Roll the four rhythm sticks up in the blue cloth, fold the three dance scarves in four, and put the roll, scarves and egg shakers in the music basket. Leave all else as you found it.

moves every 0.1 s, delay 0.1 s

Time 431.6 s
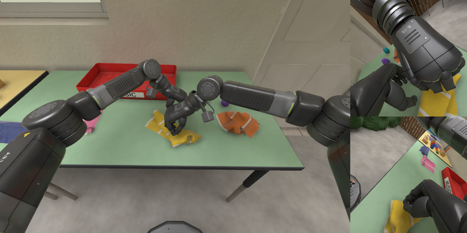C547 R501615334498600494400498503000t515541624i521551626m504550625r487551622l472553609e593563301 L504615359502600495400502498041t515481624i521425625m504425626r487425621l472423609e429571306 E500540

R516489498500513500500t500499500i500503500m500504500r500504500l500503500 L481491499500488500500e473493494
R518490498500514500500t500493500i500508500m500508500r500508500l499508500 L478492499500486500500
R517493498500515500500t500498500i500503500m500503500r500502500l500502500 L478494500500485500500
R516496498500515500500t500493500i500507500m500507500r500507500l500507500 L479497499500484500500
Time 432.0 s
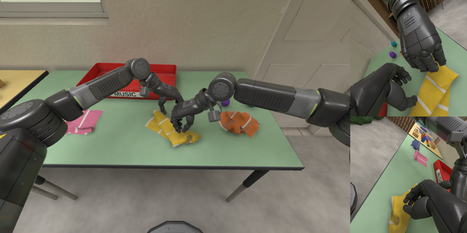C547 R508610333497600495402498521004t515537624i521556626m504556625r487557622l472559609e600558297 L496611359503600496402502480041t515481624i521425625m504425626r487425621l472423609e419568304 E500540

R515499499500514500500t500498500i500502500m500502500r500502500l501502500 L480499499500483500500i500501500
R515500500500514500500t500493500i500507500m500507500r500507500l501507500 L480500498500482500500
R514501500500514500500t500498500i500502500m500502500r500502500l500502500 L480500498500482500500t500499500m500501500
R514501500500514499500t500493500i500507500m500507500r500507500l500507500e511492491 L480501497500482500500
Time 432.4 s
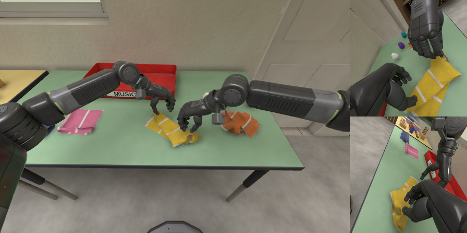C547 R515610334496600495410498543016t514531624i521563626m504563625r487563622l473565609e608555292 L487611359504600496411502454041t515481624i521426625m504426626r487425621l472423609e406567298 E500540

R513501500500514499500t501498500i500502500m500502500r500502500l500501500e511492491 L481501497500482500500t500500501r500501500l500501500
R512500501501514500500t501493500i500507500m500507500r500507500l500507500e509494492 L482501496500483500500t500499500
R512502501500514500500t500498500i500501500m500502500r500501500l500502500 L482502496500483500500t499500500
R511501501500513500500t500493500i500506500m500507500r500506500l500507500 L483502495500482500500t500499500i500501500
